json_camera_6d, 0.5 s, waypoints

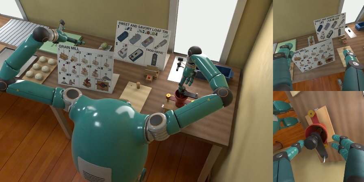R 286 -28 1435, -10 75 65, 66 -44 61, 71, tips 0 -46 146, 12 43 147, -12 42 146. L -355 -300 1332, 37 -17 91, 82 52 -24, 126, tips 0 75 145, 12 -74 147, -12 -74 147. Base. Camera 1338, -4 -63 -77
{"right": {"position": [0.286, -0.028, 1.435], "rotation": [-0.749, -0.490, 0.446, 0.655, -0.444, 0.611], "gripper": 0.071, "thumb": [0.000, -0.046, 0.146], "index": [0.012, 0.043, 0.147], "middle": [-0.012, 0.042, 0.146]}, "left": {"position": [-0.355, -0.300, 1.332], "rotation": [0.436, -0.835, -0.336, 0.818, 0.523, -0.238], "gripper": 0.126, "thumb": [0.000, 0.075, 0.145], "index": [0.012, -0.074, 0.147], "middle": [-0.012, -0.074, 0.147]}, "base": [0.000, 0.000, 0.000]}

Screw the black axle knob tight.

{"right": {"position": [0.292, -0.055, 1.458], "rotation": [-0.748, -0.490, 0.447, 0.656, -0.447, 0.608], "gripper": 0.059, "thumb": [0.000, -0.042, 0.146], "index": [0.012, 0.044, 0.147], "middle": [-0.012, 0.043, 0.146]}, "left": {"position": [-0.355, -0.300, 1.332], "rotation": [0.432, -0.832, -0.347, 0.819, 0.523, -0.234], "gripper": 0.126, "thumb": [0.000, 0.075, 0.145], "index": [0.012, -0.074, 0.147], "middle": [-0.012, -0.074, 0.147]}, "base": [0.000, 0.000, 0.000]}
